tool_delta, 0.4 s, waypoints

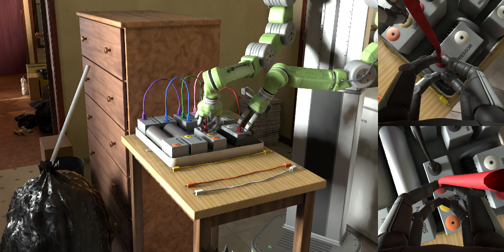R 75 530 1596, -7 87 49, 99 0 14, 2, tips 19 -8 145, 18 10 144, -18 6 145, -18 -4 146. L 225 529 1609, -47 86 18, 41 3 91, 1, tips 19 7 146, 18 -10 146, -18 -5 145, -18 5 145. Base. Camera 636, 0 31 95, 100 0 0

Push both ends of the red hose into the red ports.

R500498496499497500498t499515493i500476489m500477486r500524486 L503499497498496500499t499483491i500528485m500523486r500477487 B500500500
